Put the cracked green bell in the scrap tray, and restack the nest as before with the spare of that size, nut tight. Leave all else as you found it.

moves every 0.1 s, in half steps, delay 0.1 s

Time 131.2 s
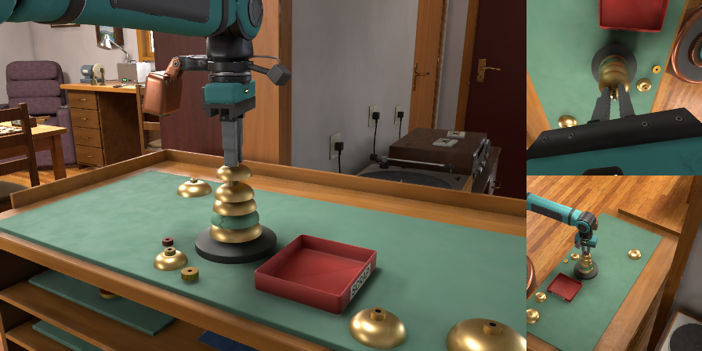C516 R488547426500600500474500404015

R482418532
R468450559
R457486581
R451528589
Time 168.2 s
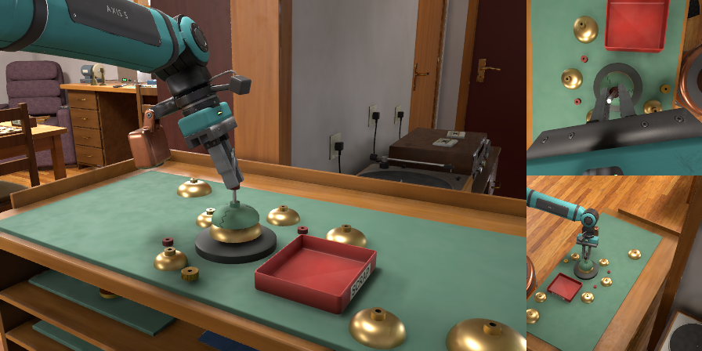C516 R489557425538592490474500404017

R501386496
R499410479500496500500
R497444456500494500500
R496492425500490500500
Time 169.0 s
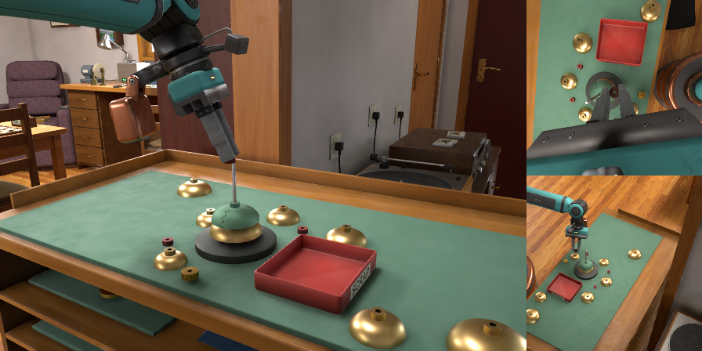C516 R488548408539592494484500401017

R493626414500480500500
R494632428499482502500
R495634442499482502500
R496622461499484502500
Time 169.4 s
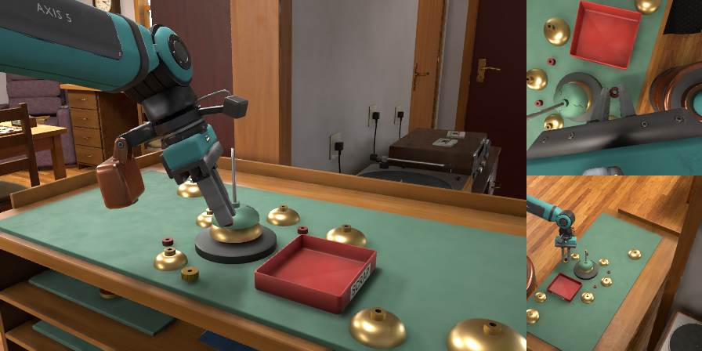C516 R487569396539592497494500400017

R496602476500488500500
R496572486
R498548493502496501500
R498526496
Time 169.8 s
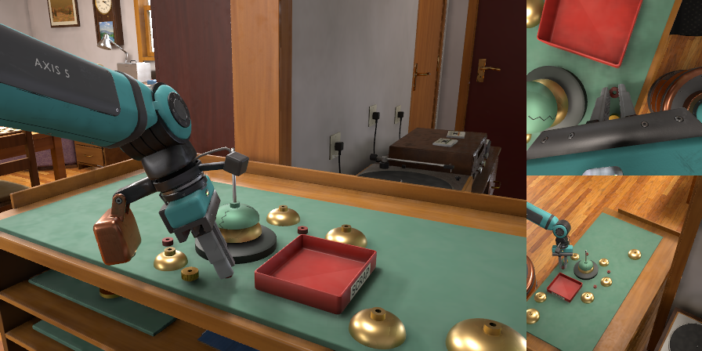C516 R487583394539592499499500400017

R500512497
hold
hold
R500498497500500500516
hold
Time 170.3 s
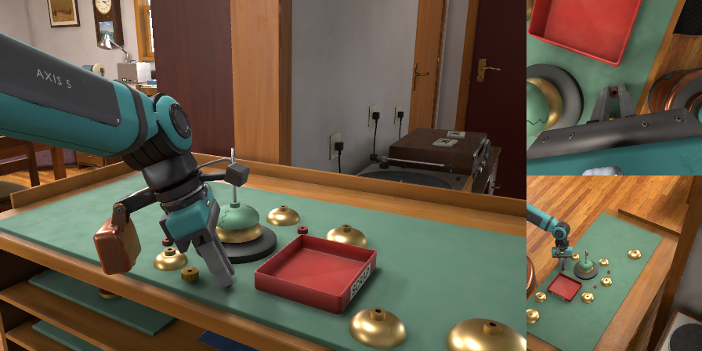C516 R487584393539592500500500400017

hold
hold
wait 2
R500486500
R500470500
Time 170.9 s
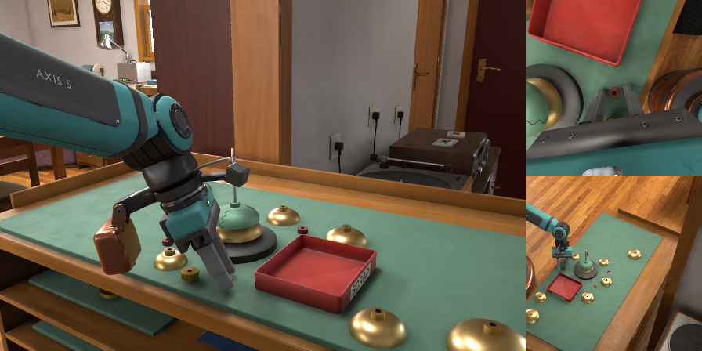C516 R487584393539592500500500400033

R499440502500504500500
R499410504500508500500
R500386513500512500500
R501372524500516500500
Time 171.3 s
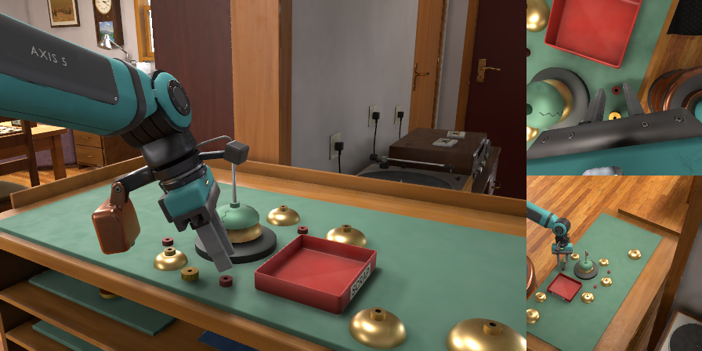C516 R487573394539592499497500400033

R503370538500518500500
R502374551498518499500
R504380565498518499500
R504388578498518499500
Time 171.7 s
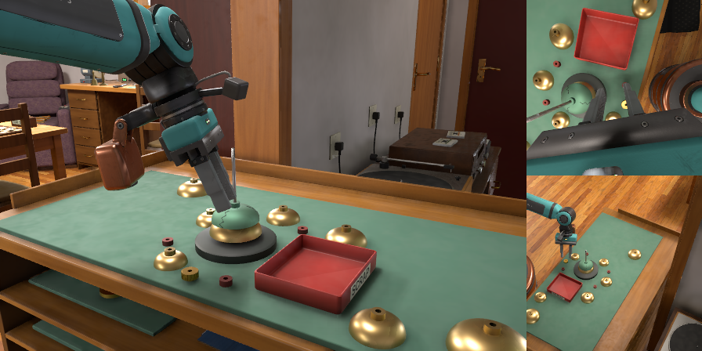C516 R487553401538592495487500401033

R505402592501518498500
R506416600501516498500
R505442599501514498500
R504466591500512500500
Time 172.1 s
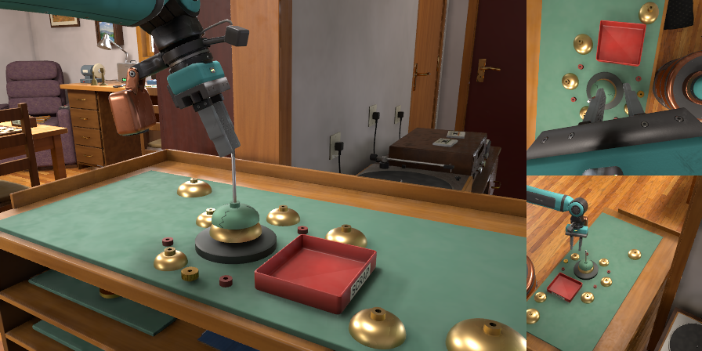C516 R488539416538592492478500402033

R504490565500510500500
R503506541
hold
R501506508
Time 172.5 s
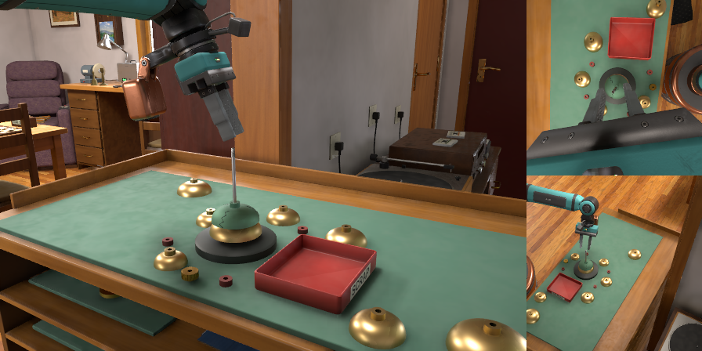C516 R489539425537592490474500403033

hold
hold
hold
R500498497
hold
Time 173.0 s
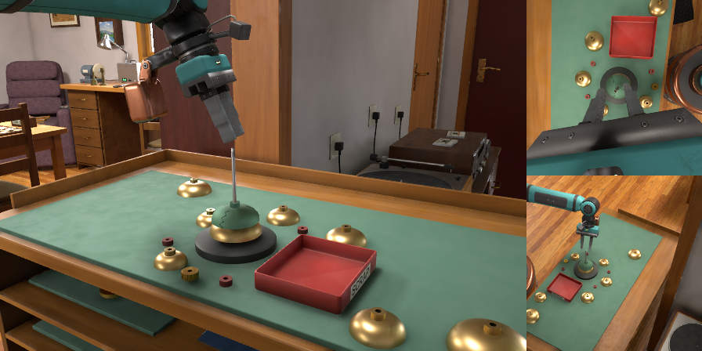C516 R489539426537592490474500403033

hold
R500522497
R500546497
R500574497
R500590497
R500600497
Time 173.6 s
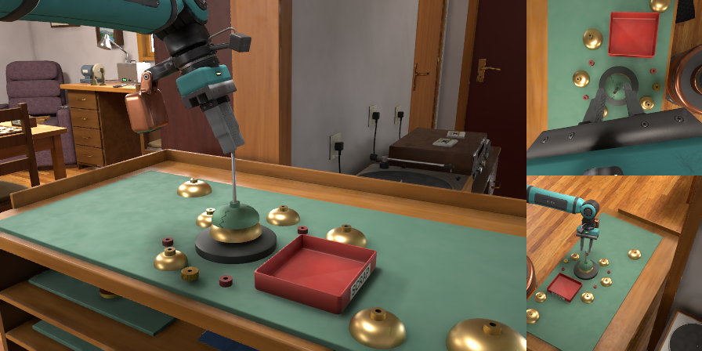C516 R489547426537592490474500403033

R500600497
R500590497
R500572497
R500546497
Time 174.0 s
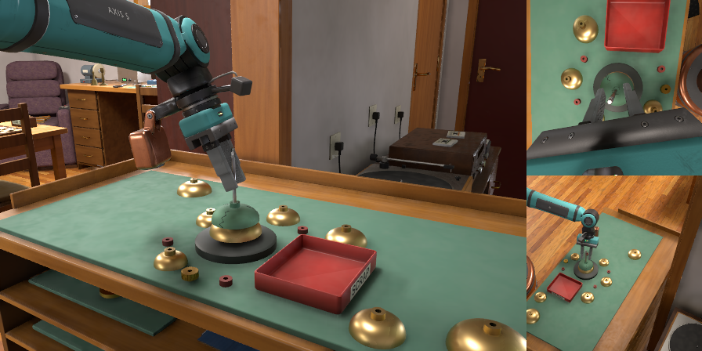C516 R489562426538592490474500403033

hold
hold
R498500499
hold
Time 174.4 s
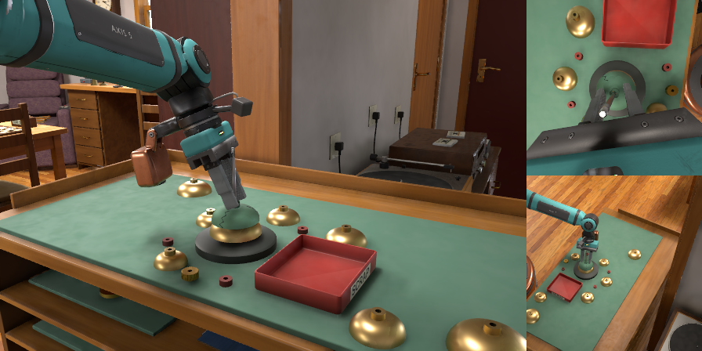C516 R489567426537592490474500403033

hold
R500498497500500500467
hold
hold
hold
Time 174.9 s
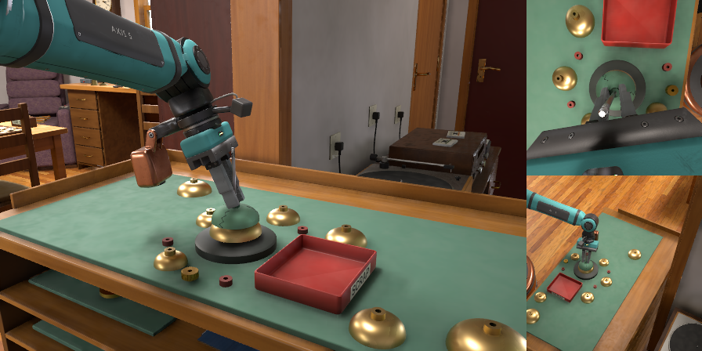C516 R489567425537592490474500403015

hold
hold
R501474498
R501446498
R500410497
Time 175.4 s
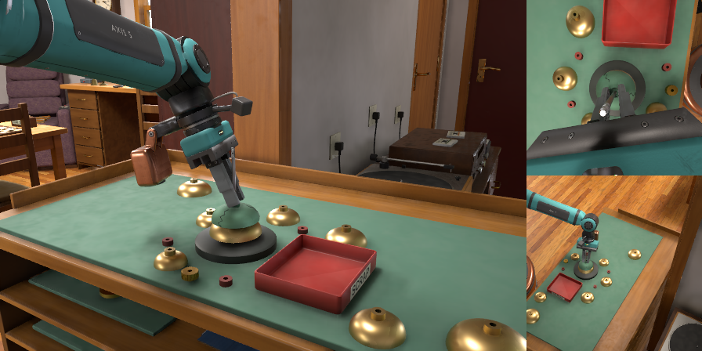C516 R489564426537592490474500403015

R500384497
R500370497
R503364497
R510368490501494498500
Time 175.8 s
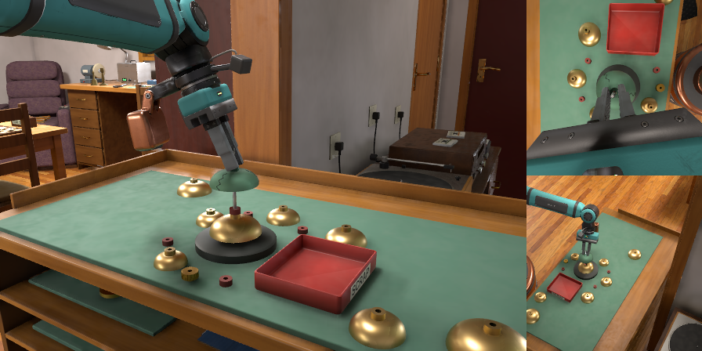C516 R489546426537592490474500403015

R523382478500488497500
R548422457500482497500
R569468437500478500500
R585518424500476500500
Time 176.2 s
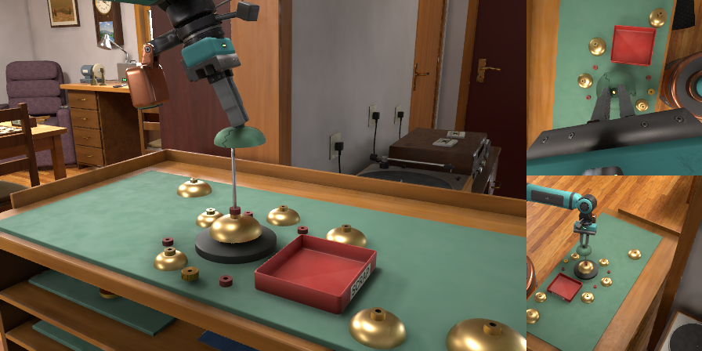C516 R495532421538592493482500402015

R590552418500472500500
R587578421500470500500
R583592423500470500500
R578604429500470500500
